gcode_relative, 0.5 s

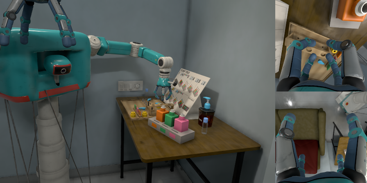R 513 -319 1215, 0 0 -100, 0 100 0, 126, tips 0 -73 123, 72 0 123, 0 72 123, -72 0 123. L 430 475 889, -1 0 -100, 44 -90 0, 36, tips 0 25 123, 24 0 123, 0 -25 123, -25 0 123. Base. Camera 895 -562 1222, -51 82 -26, 84 53 3

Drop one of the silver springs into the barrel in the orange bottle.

T1 G91 G1 X-0.3 Y0.1 Z0.1
T2 G91 G1 X-87.1 Y72.1 Z-16.5 A0.1 B-0.8 C-7.0 S36.6
